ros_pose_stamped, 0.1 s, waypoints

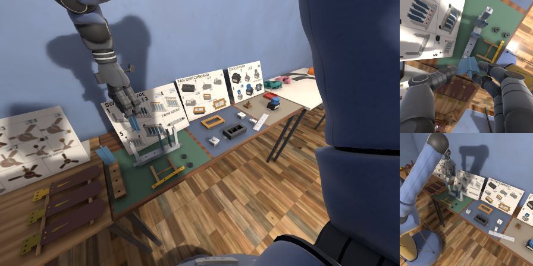R 648 159 305, 0 2 -100, -75 -66 -1, 36, tips 0 -30 176, 15 33 179, -15 23 176. Base. Camera 137 -21 589, 73 -17 -66, -23 -97 0
pose: {position: {x: 0.6477, y: 0.1587, z: 0.3054}, orientation: {x: -0.911, y: 0.413, z: 0.005, w: 0.006}}
gripper: {position: 0.0362}
thumb: {thumb_x: 0.0000, thumb_y: -0.0304, thumb_z: 0.1764}
index: {index_x: 0.0152, index_y: 0.0334, index_z: 0.1786}
middle: {middle_x: -0.0152, middle_y: 0.0231, middle_z: 0.1764}
base: {forward: 0.0000, left: 0.0000, turn_left: 0.000}

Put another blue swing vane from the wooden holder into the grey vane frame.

pose: {position: {x: 0.6701, y: 0.1227, z: 0.2454}, orientation: {x: -0.837, y: 0.547, z: 0.003, w: 0.007}}
gripper: {position: 0.0211}
thumb: {thumb_x: 0.0000, thumb_y: -0.0225, thumb_z: 0.1744}
index: {index_x: 0.0152, index_y: 0.0212, index_z: 0.1755}
middle: {middle_x: -0.0152, middle_y: 0.0241, middle_z: 0.1764}
base: {forward: 0.0001, left: 0.0006, turn_left: -0.001}
